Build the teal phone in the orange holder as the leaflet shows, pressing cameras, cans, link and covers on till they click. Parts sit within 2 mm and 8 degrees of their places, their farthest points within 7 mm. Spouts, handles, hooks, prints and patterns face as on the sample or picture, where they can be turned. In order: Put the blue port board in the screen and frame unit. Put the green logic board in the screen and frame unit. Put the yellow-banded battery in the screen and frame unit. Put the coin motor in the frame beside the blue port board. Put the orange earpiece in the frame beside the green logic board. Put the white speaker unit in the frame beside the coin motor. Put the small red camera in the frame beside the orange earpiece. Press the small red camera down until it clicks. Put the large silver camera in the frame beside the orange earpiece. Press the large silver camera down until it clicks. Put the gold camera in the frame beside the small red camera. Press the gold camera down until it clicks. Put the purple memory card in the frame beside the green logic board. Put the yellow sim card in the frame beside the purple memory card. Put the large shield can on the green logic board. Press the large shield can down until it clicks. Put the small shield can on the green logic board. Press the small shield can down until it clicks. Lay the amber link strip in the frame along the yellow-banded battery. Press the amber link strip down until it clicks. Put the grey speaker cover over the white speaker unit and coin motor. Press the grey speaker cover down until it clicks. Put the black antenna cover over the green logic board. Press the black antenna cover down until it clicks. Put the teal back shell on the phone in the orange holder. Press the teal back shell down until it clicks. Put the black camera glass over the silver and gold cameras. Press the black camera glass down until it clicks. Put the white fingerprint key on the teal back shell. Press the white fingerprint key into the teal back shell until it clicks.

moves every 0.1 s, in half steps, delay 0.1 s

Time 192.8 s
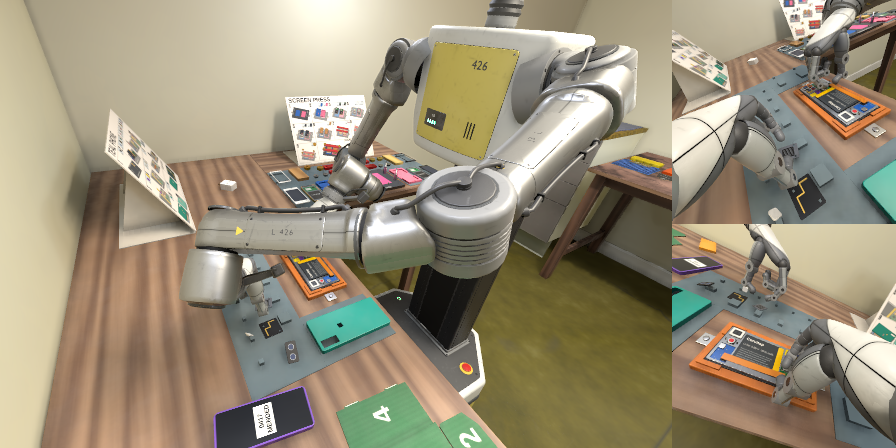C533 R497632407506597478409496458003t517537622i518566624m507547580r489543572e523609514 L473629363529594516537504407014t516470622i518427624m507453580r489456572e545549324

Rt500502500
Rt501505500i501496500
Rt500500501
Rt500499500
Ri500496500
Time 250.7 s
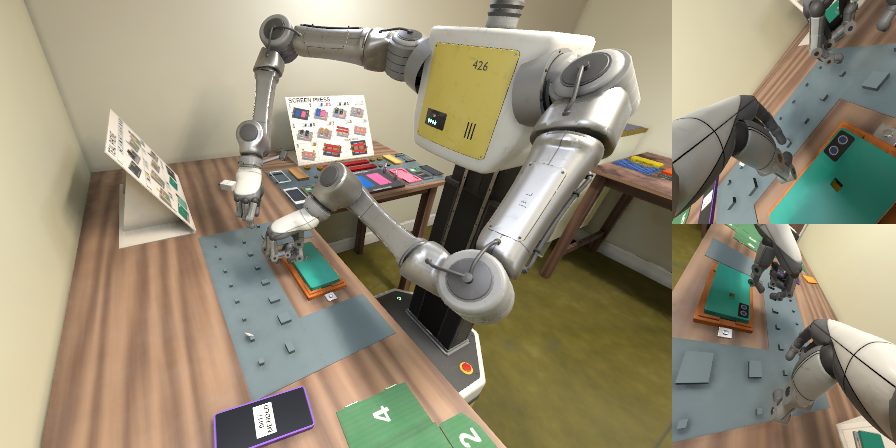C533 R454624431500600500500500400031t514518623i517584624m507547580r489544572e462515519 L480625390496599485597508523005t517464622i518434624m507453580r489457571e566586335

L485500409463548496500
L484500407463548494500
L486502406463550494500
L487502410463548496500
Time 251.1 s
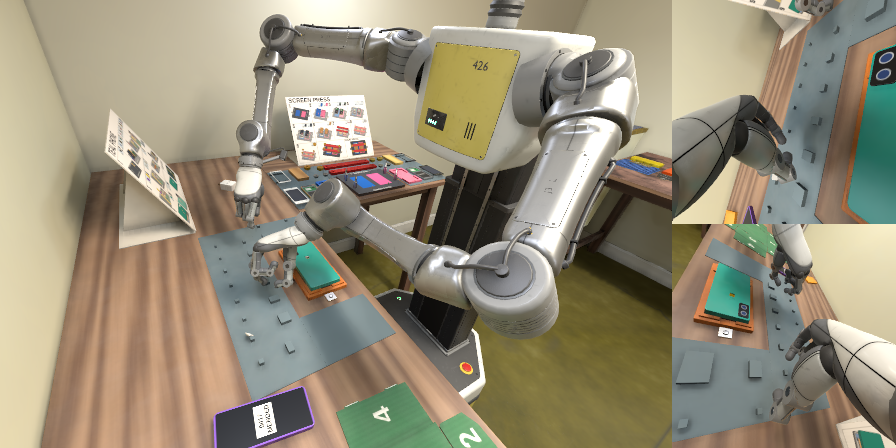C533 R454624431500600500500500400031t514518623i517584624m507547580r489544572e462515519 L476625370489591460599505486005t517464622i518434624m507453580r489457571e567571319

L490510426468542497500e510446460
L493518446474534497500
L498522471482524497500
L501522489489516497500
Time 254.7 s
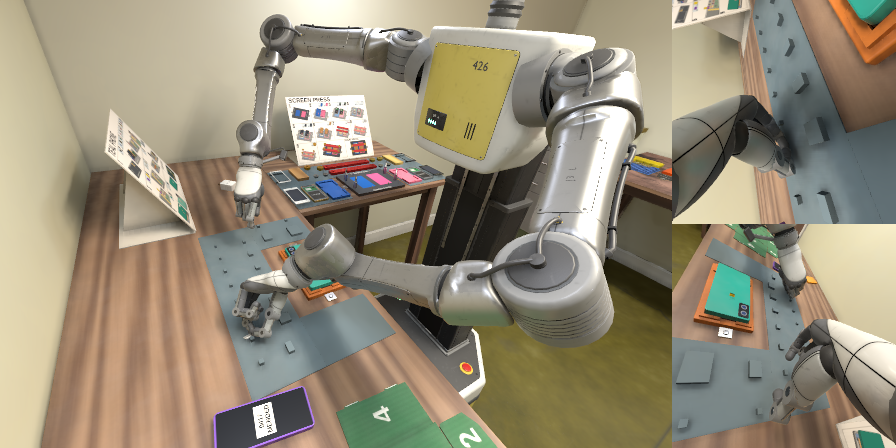C533 R454624431500600500500500400031t514518623i517584624m507547580r489544572e462515519 L471635346473575440584488447000t518458622i520445623m507453577r489456568e570563312

Lt499506501i499491501r500500504
Lt499506501i499493501m499500502
Lt499505501i499495501r500500501
L502496499t499505501
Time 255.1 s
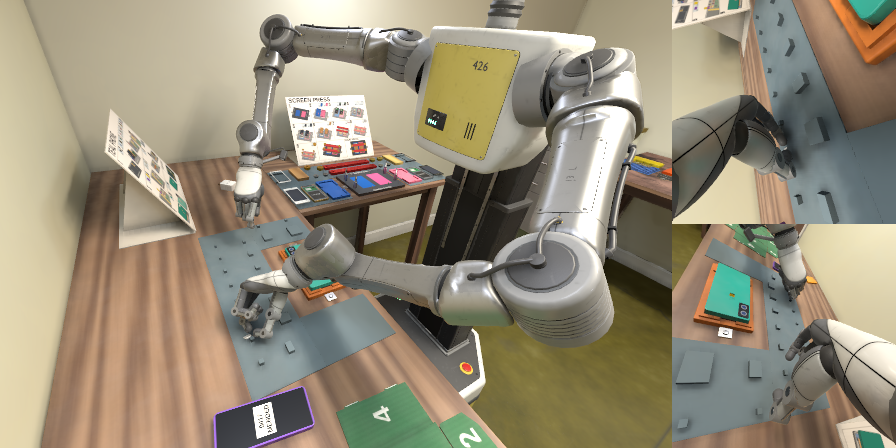C533 R454624431500600500500500400031t514518623i517584624m507547580r489544572e462515519 L471635346473575440584488447002t518462622i519436623m507453579r489456571e570563312

L502492499t500501500m500500501
L502478499t500499500
L502462499i500501500
L502462501
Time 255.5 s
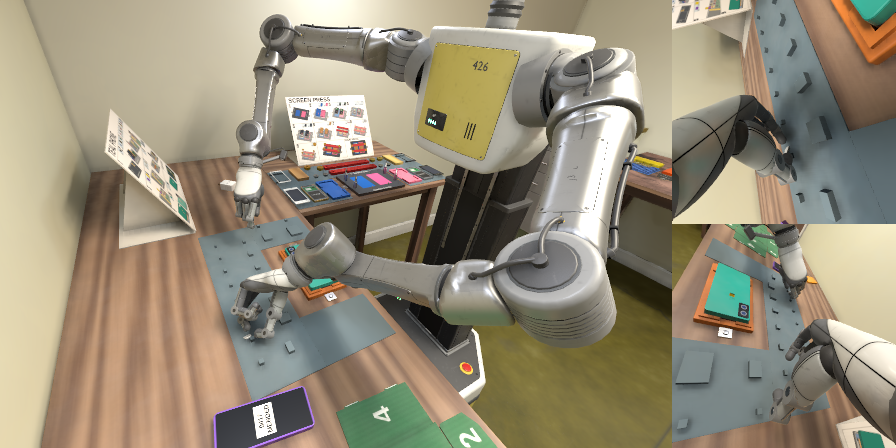C533 R454624431500600500500500400031t514518623i517584624m507547580r489544572e462516519 L471634345473575440584488447007t517466622i518433624m507453580r489456571e570562311

hold
hold
L502498499
hold
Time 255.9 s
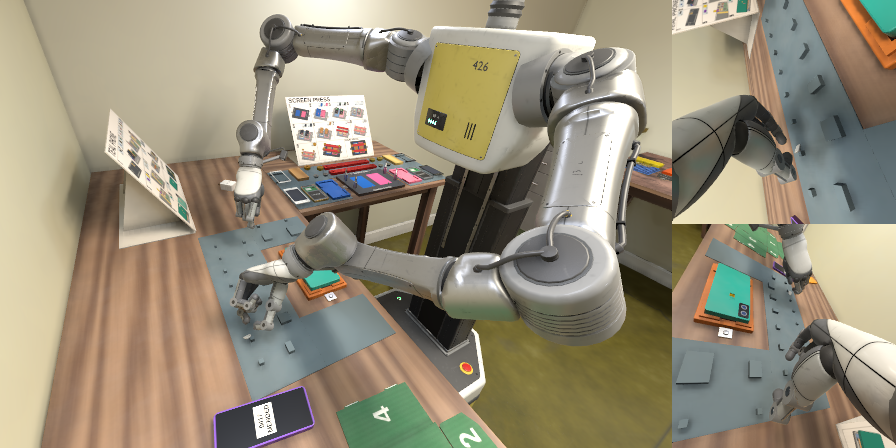C533 R454624431500600500500500400031t514518623i517584624m507547580r489544572e462515519 L471629346473575440584489447006t517465622i518434624m507453580r489456571e570559310

L500496500503488503500e494506508
L498492501507464509500
L496486501508444512500
L495482504508438512500e469544546
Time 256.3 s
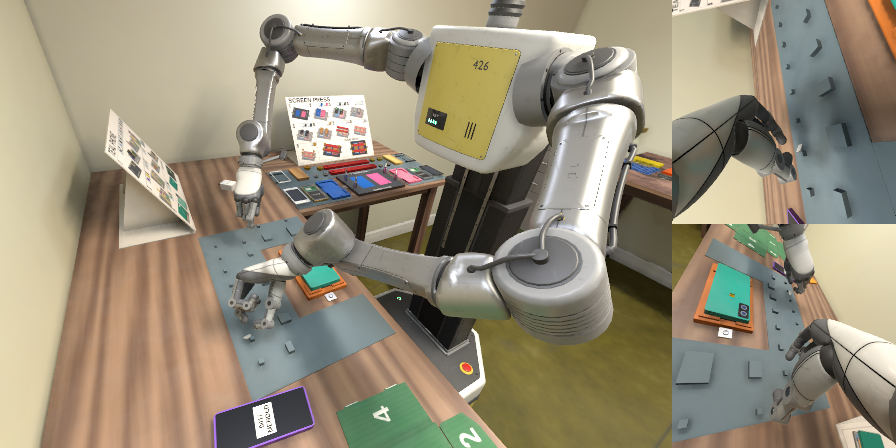C533 R454624431500600500500500400031t514518623i517584624m507547580r489544572e462515519 L471628345477576439590492457006t517465622i518434624m507453580r489456571e569561311

L490482507508438512500e461538553
L484490511508438512500e453540563
L484500511508438512500e453542571
L488512508508436512500e459542576
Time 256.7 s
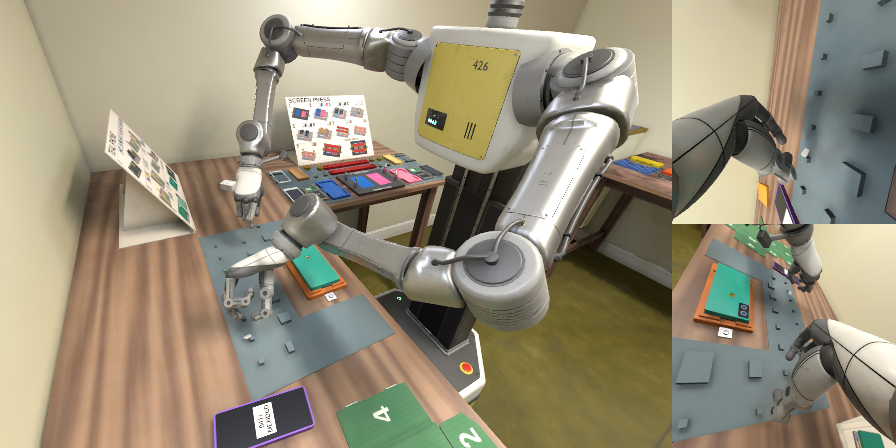C533 R454624431500600500500500400031t514518623i517584624m507547580r489544572e462515519 L468626347501580440600503505006t517465622i518434624m507453580r489456571e562570321

L493516504510436512500e463538575
L496514501510438512500
L499510498507440510500
L499506498505444511500
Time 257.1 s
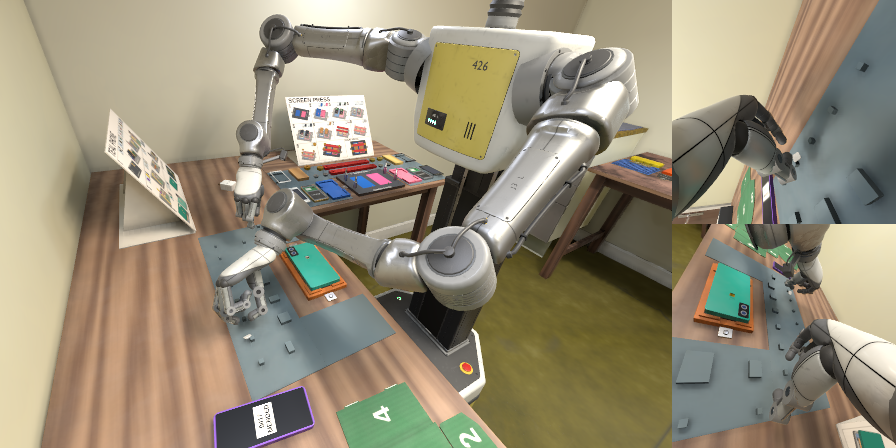C533 R454624431500600500500500400031t514518623i517584624m507547580r489544572e462515519 L467629348519585450587508548006t517465622i518434624m507453580r489456571e555578336

L501504498505458509500
L502500499
L502498499500494500500
hold
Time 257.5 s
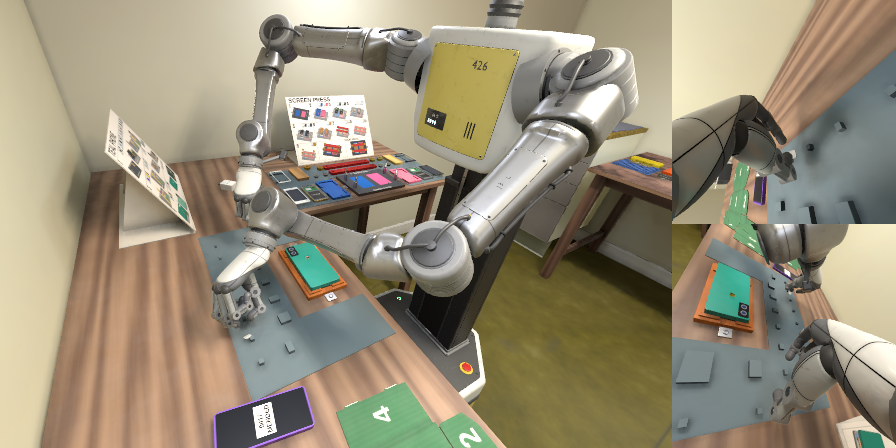C533 R454624431500600500500500400031t514518623i517584624m507547580r489544572e462515519 L467630348527587458573510568006t517465622i518434624m507453580r489456571e551581345

hold
L505508495
L507520490501502502500
L509522487
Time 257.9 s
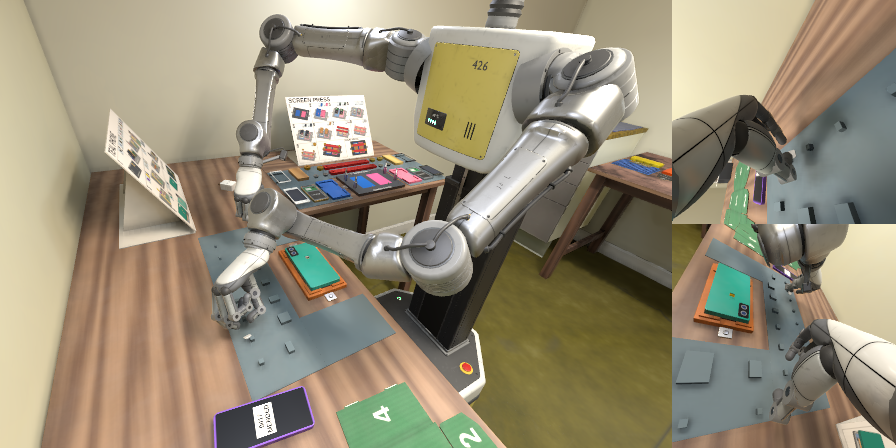C533 R454624431500600500500500400031t514518623i517584624m507547580r489544572e462515519 L468631347527587458573510568006t517465622i518434624m507453580r489456571e551581345

L509518489500502500500
L508514492
L505508495
L503502497
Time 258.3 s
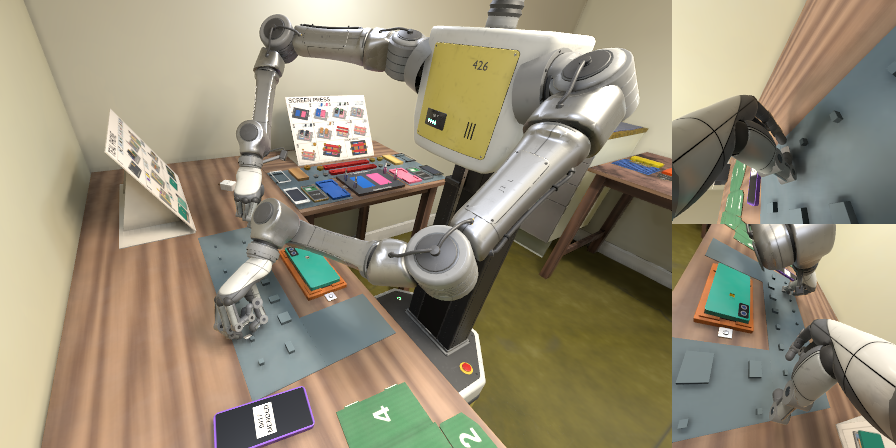C533 R454624431500600500500500400031t514518623i517584624m507547580r489544572e462515519 L469635345527587458573510567006t517465622i518434624m507453580r489456571e553582344

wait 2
Lt500497500i500504500
Lt501495500i501506500
hold
L502500499t501495500i501506499
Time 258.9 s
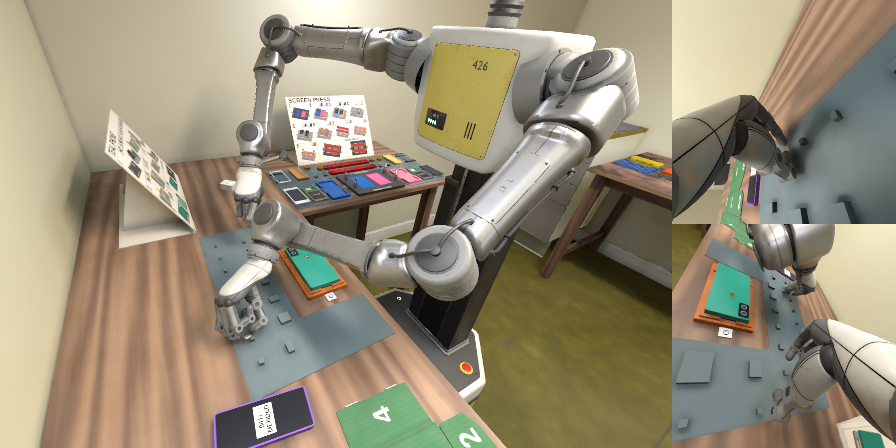C533 R454624431500600500500500400031t514518623i517584624m507547580r489544572e462515519 L469635345527587458573510567003t517464622i518435624m507453580r489456571e553582344

Lt500499500i500502499
Lt500498499i500503498m500500499r500500499
Lm500500497r500500497
hold
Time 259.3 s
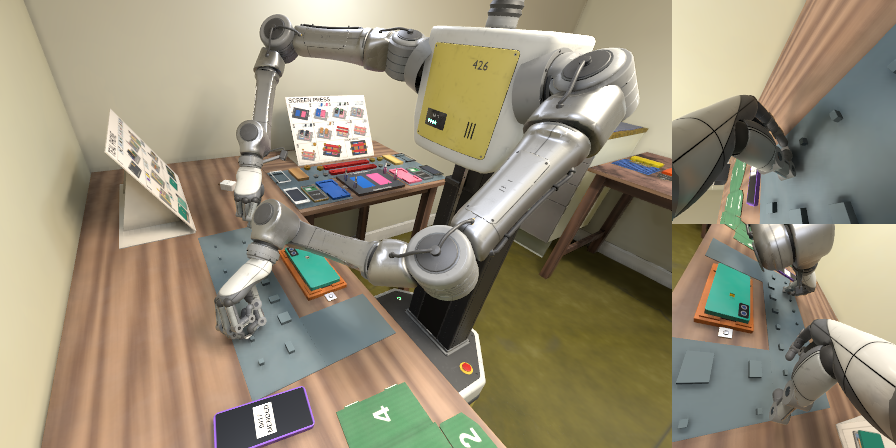C533 R454624431500600500500500400031t514518623i517584624m507547580r489544572e462515519 L469635345526587458573510567000t518461622i519438624m507453580r489456571e553582344

Lm500500497
hold
hold
L501492502
L501484502502502499500e494488493
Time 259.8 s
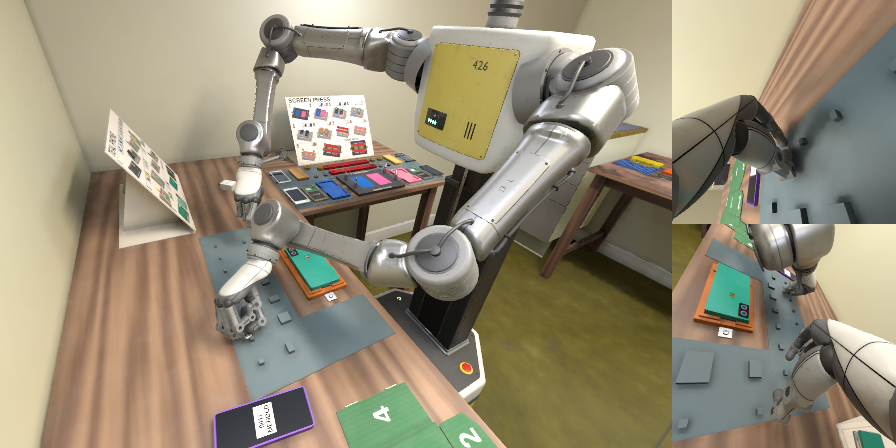C533 R454624431500600500500500400031t514518623i517584624m507547580r489544572e462515519 L469636345527587458573510567000t518461622i519438624m507453576r489456569e553582344

L502474501506514498500e505484472
L504468501512528499500
L511462509516536498500
L516460520518538497500
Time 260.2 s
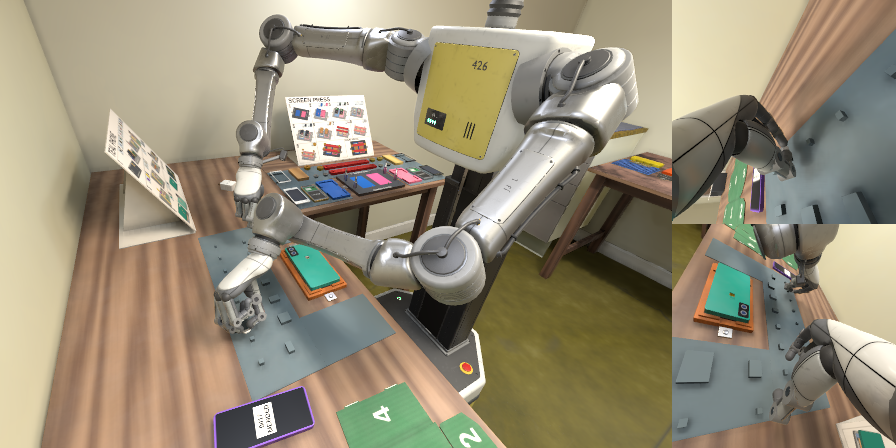C533 R454624431500600500500500400031t514518623i517584624m507547580r489544572e462515519 L468631346523588459580507560000t518461622i519438624m507453576r489456568e555580339

L520468536517538495500
L526482549517536495500
L528492555515536496500e524498475
L528496555516536498500e524496475
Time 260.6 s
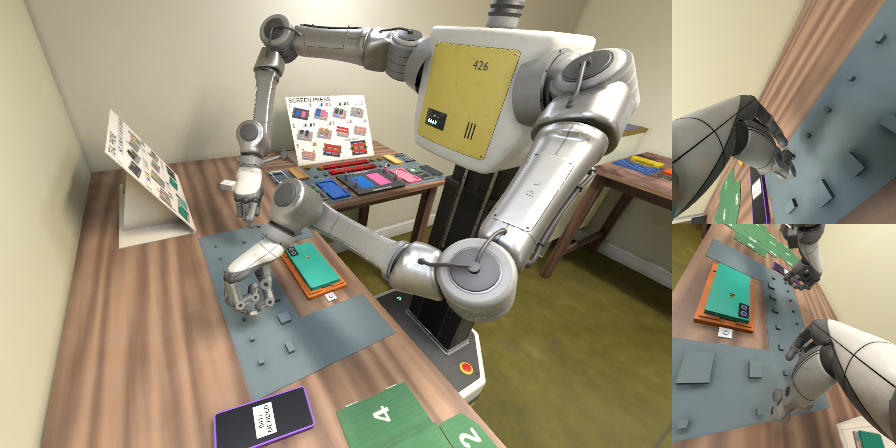C533 R454624431500600500500500400031t514518623i517584624m507547580r489544572e462515519 L472626353515592465593499536000t518461622i519438624m507453576r489456568e562579330

L530498554518536497500
L530500556519536495500
L530500556517536495500
L528498555518536497500
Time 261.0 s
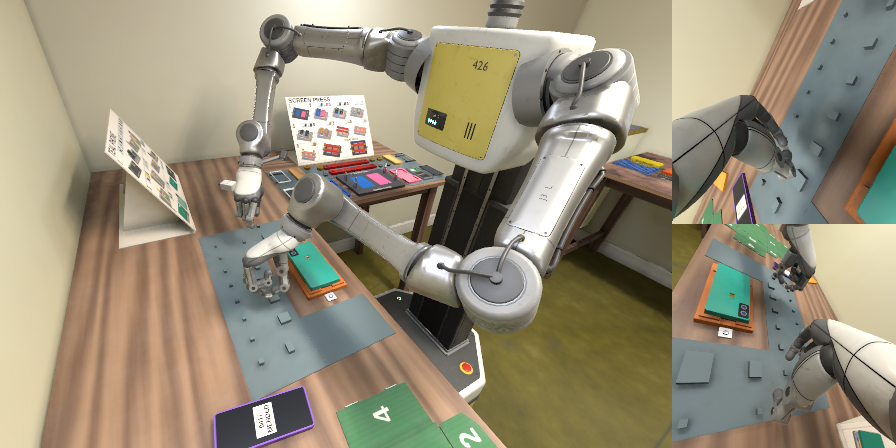C533 R454624431500600500500500400031t514518623i517584624m507547580r489544572e462515519 L477625365509596472599494510000t518461622i519438624m507453576r489456568e567578325

L528498555518538497500
L528498555517538495500
L528498555517536495500
L528498555518536497500e504486486
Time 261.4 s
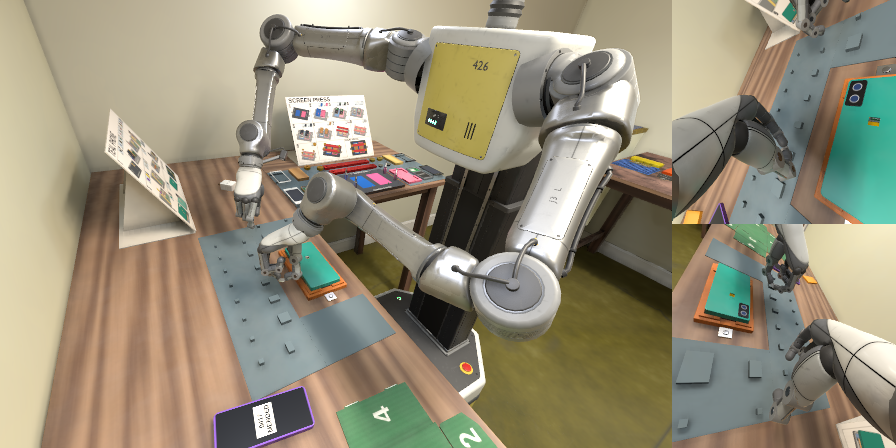C533 R454624431500600500500500400031t514518623i517584624m507547580r489544572e462515519 L482625377505598481598491483000t518461622i519438624m507453576r489456568e570578322

L528500555518536497500
L528500555517538495500
L528500555517538495500
L525498553517536495500
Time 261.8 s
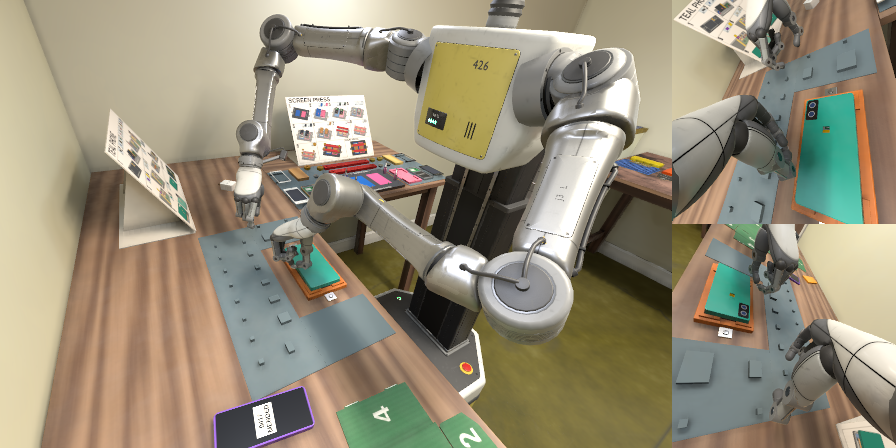C533 R454624431500600500500500400031t514518623i517584624m507547580r489544572e462515519 L488625389504600492590492456000t518461622i519438624m507453576r489456568e571575320

L525500551517536495500
L521502546517536495500
L515508533518536497500
L509512518518532497500
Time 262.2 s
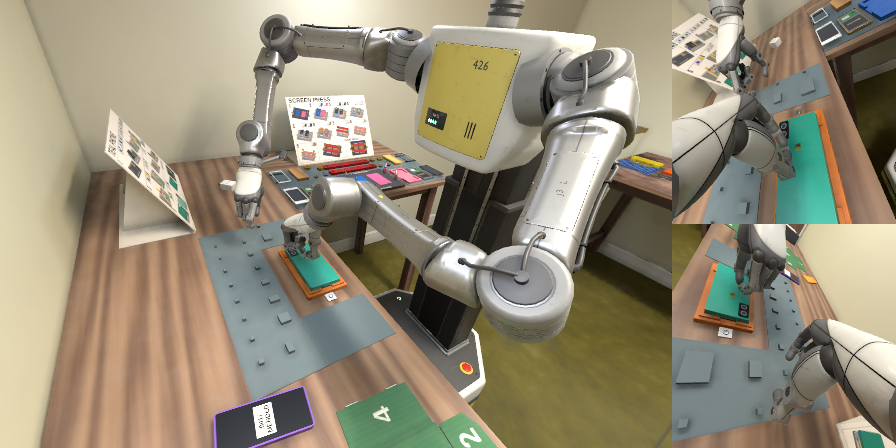C533 R454624431500600500500500400031t514518623i517584624m507547580r489544572e462515519 L493626400507600502575496434000t518461622i519438624m507453576r489456568e569572319

L506512507513526496500
L502510499508518498500
L501504498504508499500
L502500499502502499500
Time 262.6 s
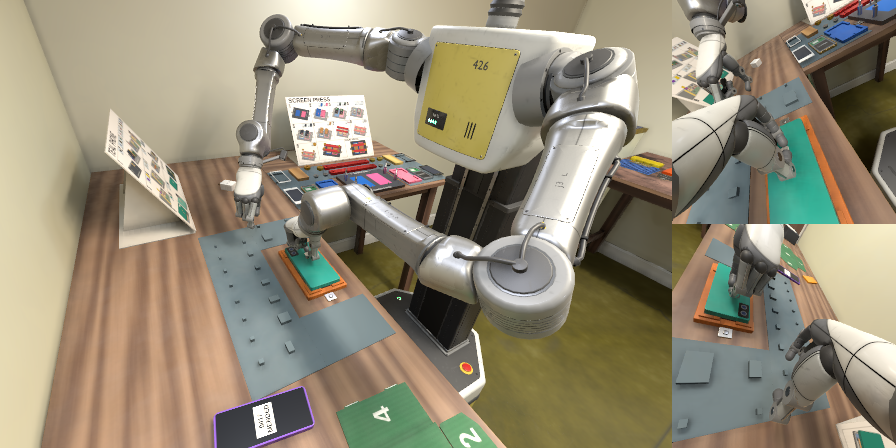C533 R454624431500600500500500400031t514518623i517584624m507547580r489544572e462515519 L494628403510599509560501420000t518461622i519438624m507453576r489456568e566568317

L502498499
hold
hold
L502500499500502500500
L504504499
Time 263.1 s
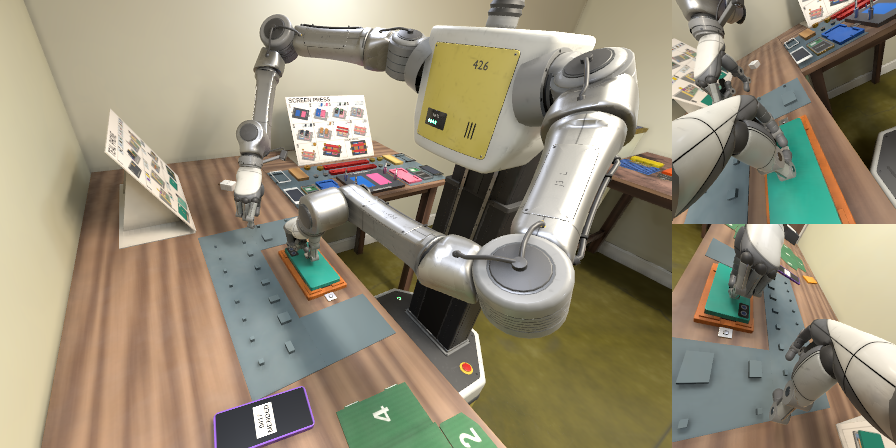C533 R454624431500600500500500400031t514518623i517584624m507547580r489544572e462515519 L494628403510599510560502420000t518461622i519438624m507453576r489456568e566568317

L504504499500502500500
L504504499
hold
hold
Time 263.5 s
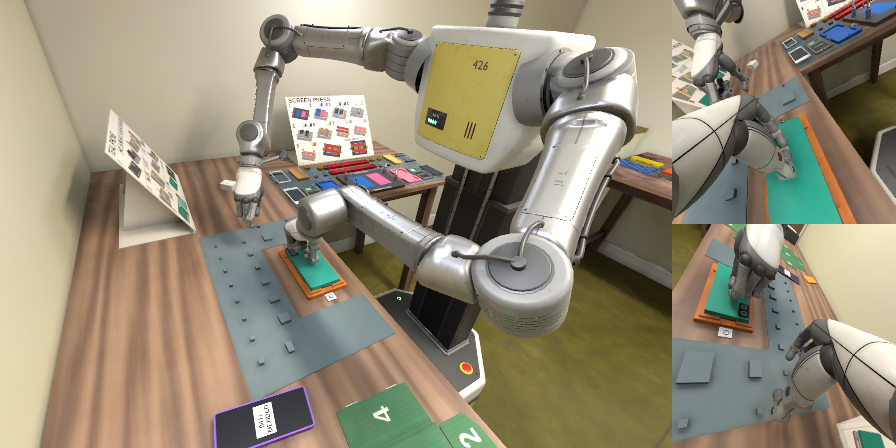C533 R454624431500600500500500400031t514518623i517584624m507547580r489544572e462515519 L494629403510599510559502419000t518461622i519438624m507453576r489456568e566568317

hold
Lt500499500i500501500r500500499
Lt500499500i500500501r500500501
Lt500501500i500499500r500500501
L502500499r500500501
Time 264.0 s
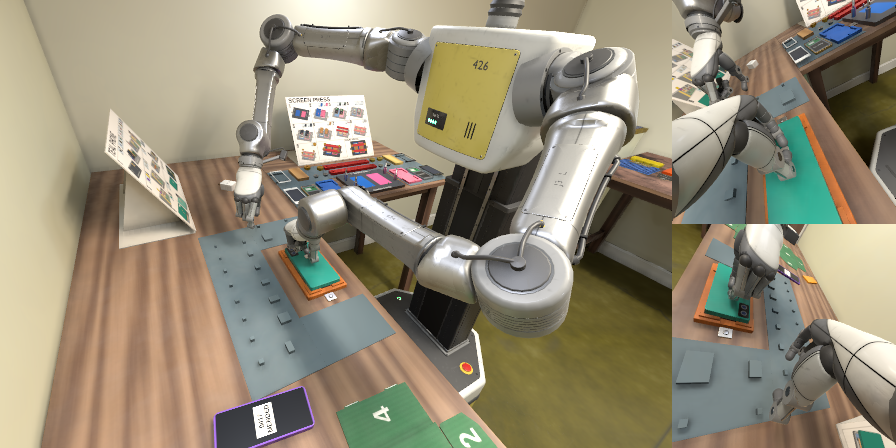C533 R454624431500600500500500400031t514518623i517584624m507547580r489544572e462515519 L494630403510599510559502419000t518461622i519438625m507453576r489456569e566568317

Lt500503500i500497499m500500501
Lt500501500m500500502r500500501
Lt500501500
Lm500500502r500500502
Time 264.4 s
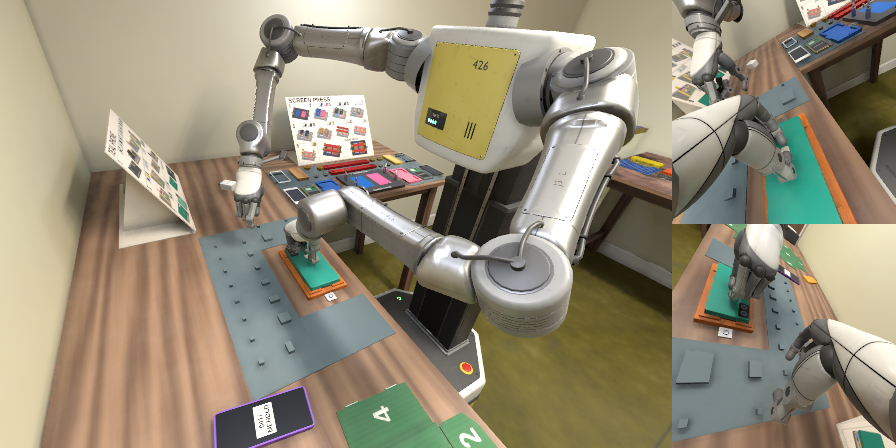C533 R454624431500600500500500400031t514518623i517584624m507547580r489544572e462515519 L494630403510599510559502419003t517463622i519436624m507453577r489456569e566568318

L504494499m500500502
L504490499m500500502
L502484499
L502480499
L502484499
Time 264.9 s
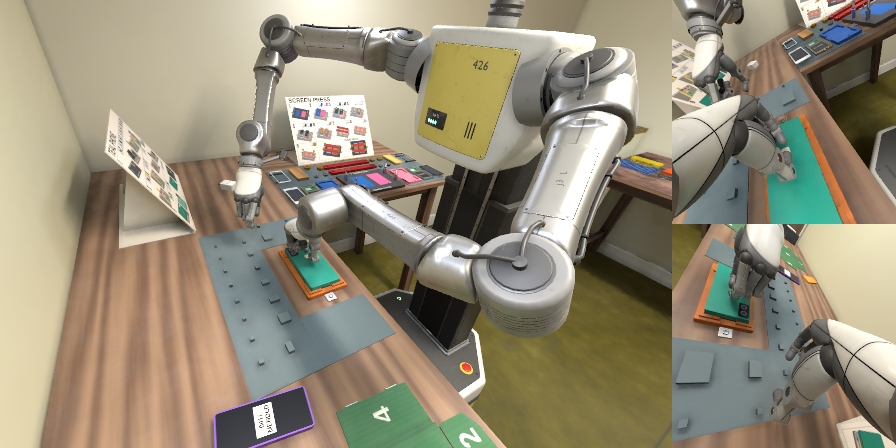C533 R454624431500600500500500400031t514518623i517584624m507547580r489544572e462515519 L494629403510599510559502419003t517463622i519435624m507453580r489456571e566567317

hold
L502496501
hold
hold
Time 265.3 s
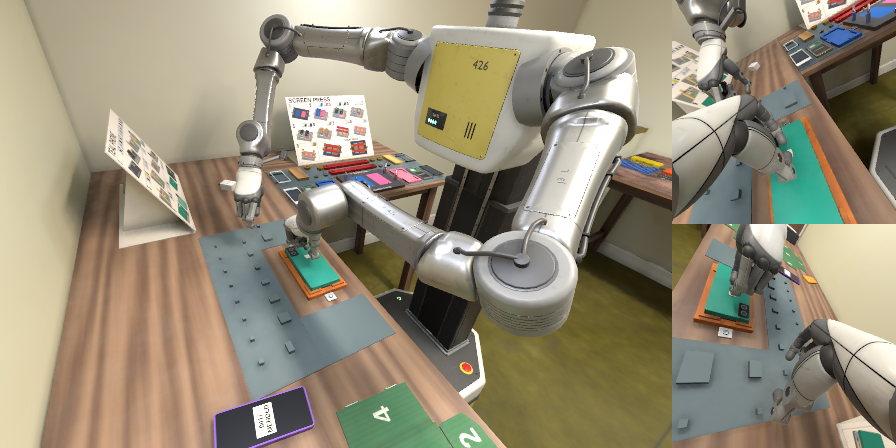C533 R454624431500600500500500400031t514518623i517584624m507547580r489544572e462515519 L494626403510599510559502419003t517463622i519435624m507453580r489456571e565566317

L501502498t501496500i500503500
L499506498t501495500i500505500
L499510498498500499500t501495500i500505500
L499510496t501495500i501505500
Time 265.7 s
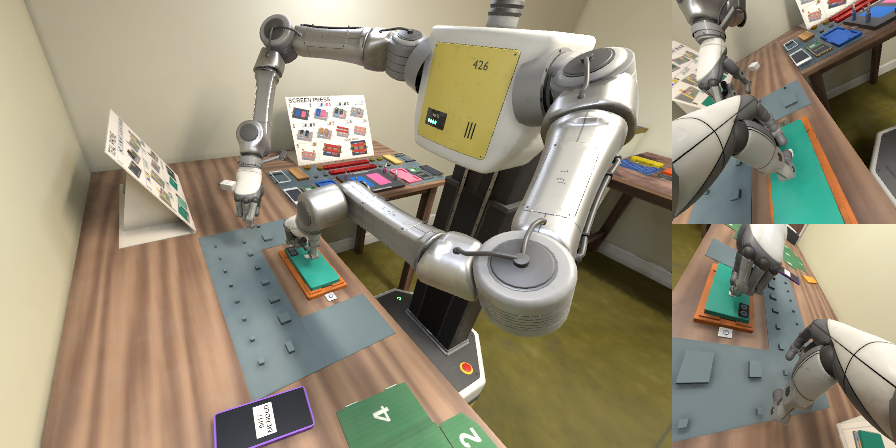C533 R454624431500600500500500400031t514518623i517584624m507547580r489544572e462515519 L494627402510599510559502419000t518461622i519437624m507453580r489456571e565566317

L499508498t501495500i501505500
L502508499t500499500i500503500
L504508499t500497499i500504498m500500499r500500499
L504508499t501493497i501507496m500500497r500500497
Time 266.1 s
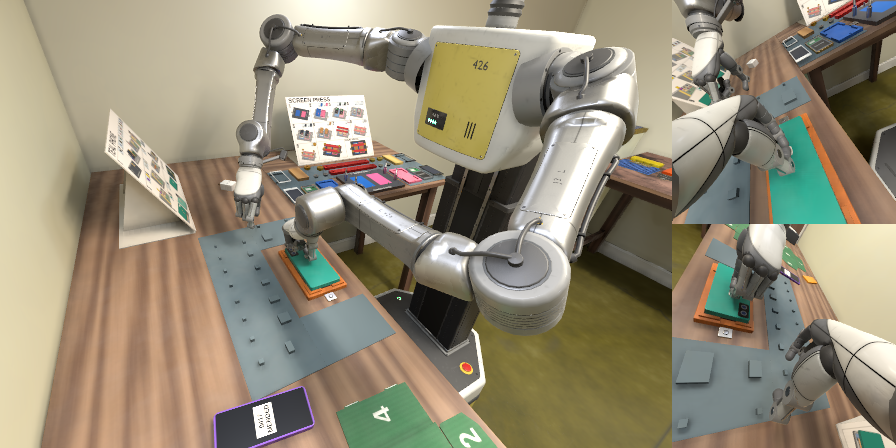C533 R454624431500600500500500400031t514518623i517584624m507547580r489544572e462515519 L493629402511599509559500419000t519456623i520442624m507453580r489456571e565567318

L504508499t501489496i502510495m500500496
L504510499t501491497i502508497r500500497
L504512499t501490497i502509496m500500497r500500497
L506514498t501491497m500500497r500500497
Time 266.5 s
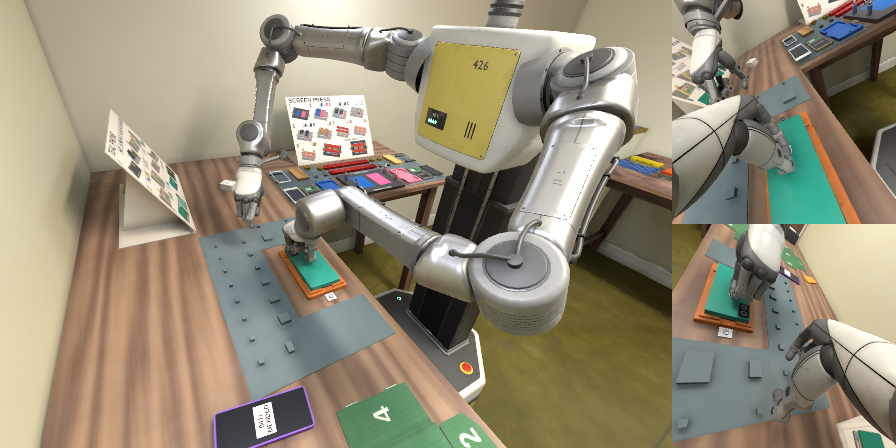C533 R454624431500600500500500400031t514518623i517584624m507547580r489544572e462515519 L493630402511599509559501419000t519454622i520444623m507453576r489456568e565568318

L506514498t501491497m500500497r500500497
Lt501491497m500500497r500499497
Lt501491497m500500497r500499497
Lt501491497m500500497r500499497
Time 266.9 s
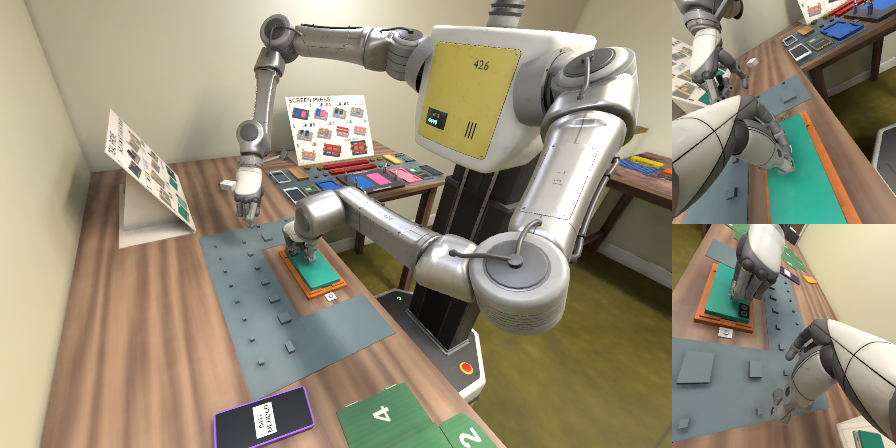C533 R454624431500600500500500400031t514518623i517584624m507547580r489544572e462516519 L493630402510599509559501419000t519454621i521444622m507453573r489456564e565568318

Rt500502499i500498499 L506510498t501491497
Rt500503500i500497500r500500499 L506494498t499499499i499501499m500500501r500500501
Rt500506499i500494499m500500498r500500497 L504476499t497514501i497487501m500500506r500501506
Rt500499500i500499500m499500500r500499500 L502464499t496524501i497477501m500500507r500503507
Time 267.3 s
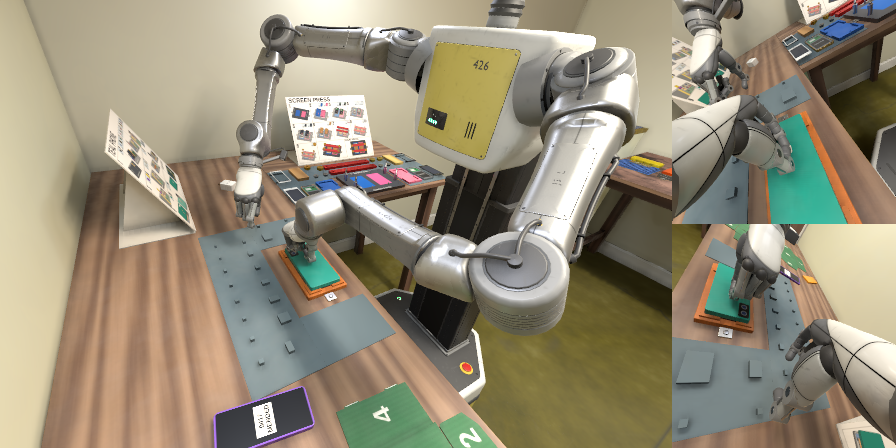C533 R454624431500600500500500400029t515519622i517582623m507547580r489544572e462516519 L493630402511599508559500419000t519455622i521443623m507453570r489455562e565567318

Rt500499500r500500501 L500462500501500502500t496523501i496478501m500499505r500501507
Rm500500501 L502458501t498514500m500500505r500500505
L503452497
L512442482
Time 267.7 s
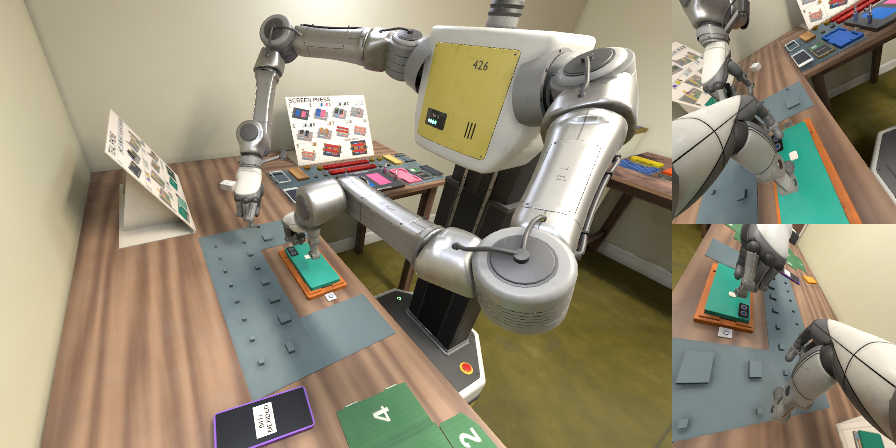C533 R454624431500600500500500400028t515520622i517581623m506547580r489543571e462515519 L493623402510599509559501419026t515478623i517420624m507453578r489457570e564564316

L520436461
L532454435
L543480415
L548496405
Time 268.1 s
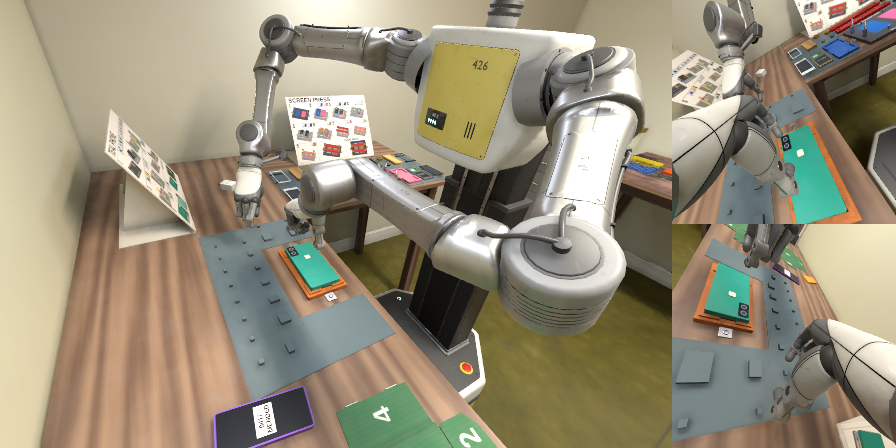C533 R454624431500600500500500400028t515520622i517581623m507547580r489544571e462515519 L496612395510599508559501419028t515480622i516419624m507453580r489457572e569556309

L548500404e568458454
L546500404499500498500
L546500406
L545500408
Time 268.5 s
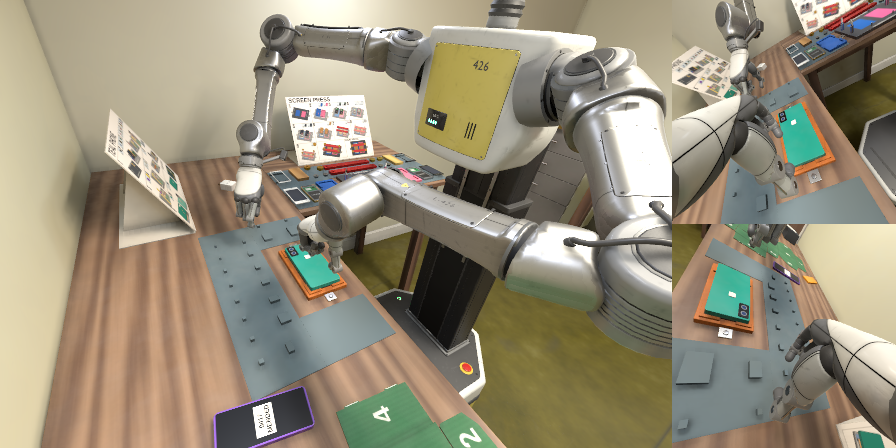C533 R454624431500600500500500400028t515520622i517581623m507547580r489544571e462516519 L506611375510599509559501419028t515480622i516419624m507453580r489457572e584548299

L544500413
L534498430
L524498452
L512500476
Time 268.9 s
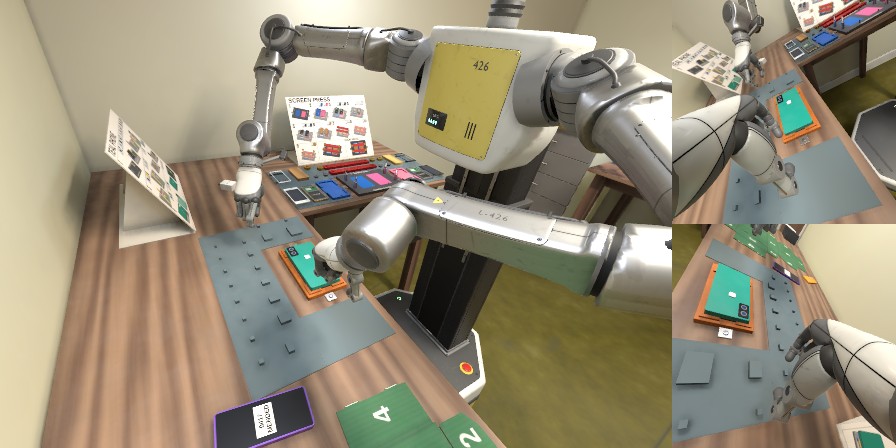C533 R454624431500600500500500400028t515520622i517581623m507547580r489544571e462516519 L514611357510599509559501419028t515480622i516419624m507453580r489457572e598541293

L505500495
hold
hold
hold
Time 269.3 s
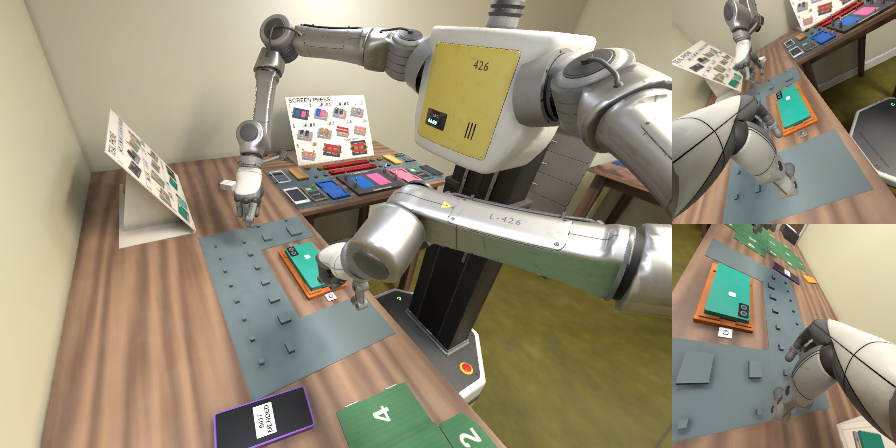C533 R454624431500600500500500400028t515520622i517581623m507547580r489544571e462516519 L516611354511599509559501419028t515480622i516419624m507453580r489457572e600540293

hold
R502498501
hold
hold
R501498502
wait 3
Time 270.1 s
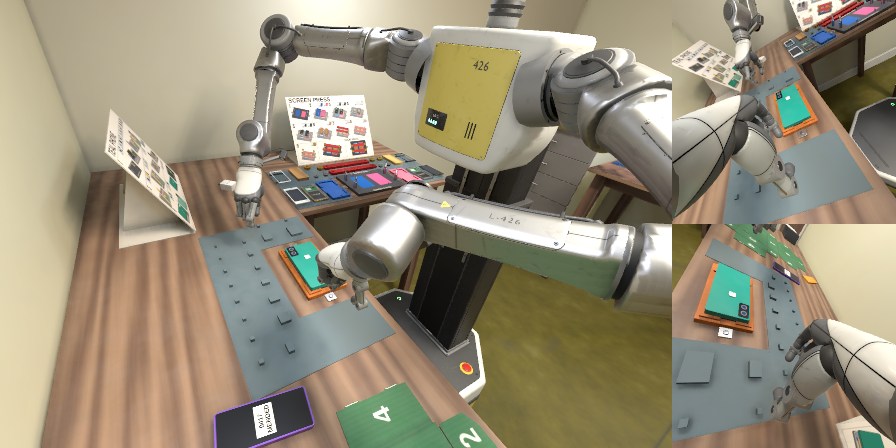C533 R454624431500600500500500400028t515520622i517581623m507547580r489544571e462515519 L516611354511599509559501419028t515480622i516419624m507453580r489457572e600540293

hold
hold
hold
hold
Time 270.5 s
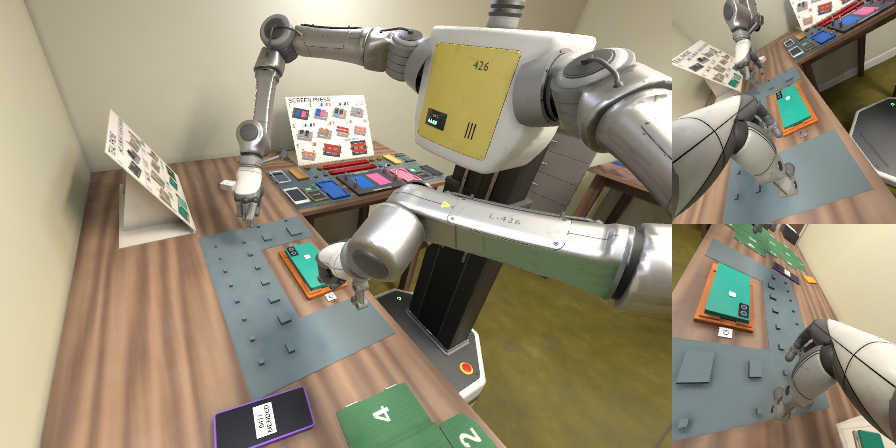C533 R454624431500600500500500400028t515520622i517581623m507547580r489544571e462515519 L516611354511599509559501419028t515480622i516419624m507453580r489457572e600540293

hold
hold
hold
hold
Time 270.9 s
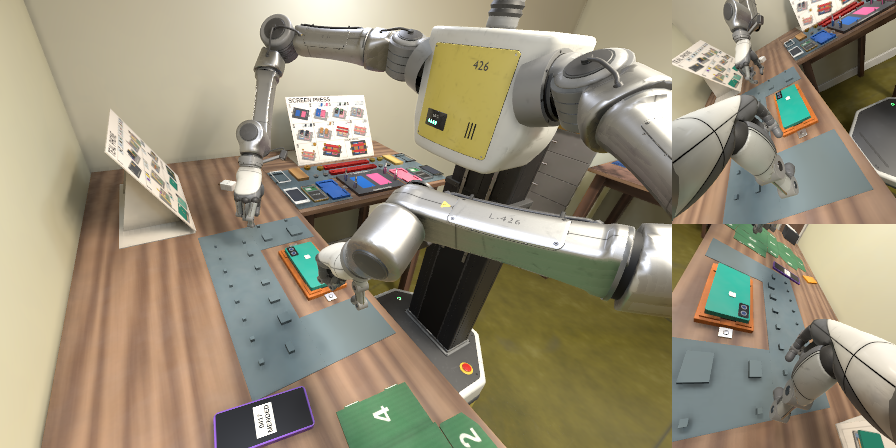C533 R454624431500600500500500400028t515520622i517581623m507547580r489544571e462515519 L516611354511599509559501419028t515480622i516419624m507453580r489457572e600540293

done
